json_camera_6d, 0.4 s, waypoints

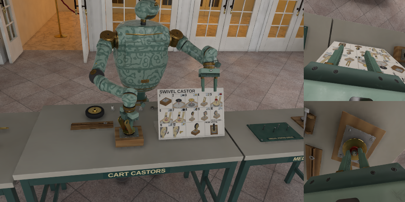R -133 150 1333, -7 85 52, 70 42 -58, 21. L 330 -66 1341, 0 100 1, -99 0 -12, 60. Base. Camera 902, 6 -86 -50
{"right": {"position": [-0.133, 0.150, 1.333], "rotation": [0.713, -0.320, 0.624, 0.698, 0.418, -0.582], "gripper": 0.021}, "left": {"position": [0.330, -0.066, 1.341], "rotation": [0.122, 0.008, -0.992, -0.993, 0.003, -0.122], "gripper": 0.060}, "base": [0.000, 0.000, 0.000]}

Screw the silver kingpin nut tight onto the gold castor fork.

{"right": {"position": [-0.132, 0.151, 1.333], "rotation": [0.309, -0.479, 0.822, 0.948, 0.224, -0.226], "gripper": 0.022}, "left": {"position": [0.330, -0.066, 1.341], "rotation": [0.122, 0.008, -0.992, -0.993, 0.003, -0.122], "gripper": 0.060}, "base": [0.000, 0.000, 0.000]}
